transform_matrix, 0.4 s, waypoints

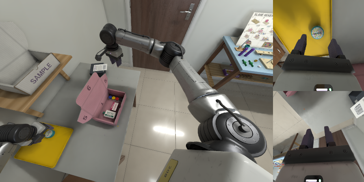R 614 -319 228, -2 -1 -100, 99 14 -2, 35. L 644 248 73, 23 5 -97, 19 -98 0, 66. Base. Camera 205 -51 639, 34 -39 -85, -75 -66 0
right matrix: -0.145 0.989 -0.018 0.614 0.989 0.145 -0.011 -0.319 -0.009 -0.019 -1.000 0.228; gripper: 0.035
left matrix: 0.954 0.194 0.230 0.644 0.188 -0.981 0.048 0.248 0.235 -0.002 -0.972 0.073; gripper: 0.066
base: 0.000 0.000 0.000

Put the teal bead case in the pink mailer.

right matrix: -0.145 0.989 -0.018 0.614 0.989 0.145 -0.011 -0.319 -0.008 -0.019 -1.000 0.228
left matrix: 0.951 0.195 0.241 0.654 0.188 -0.981 0.048 0.250 0.246 -0.001 -0.969 0.025
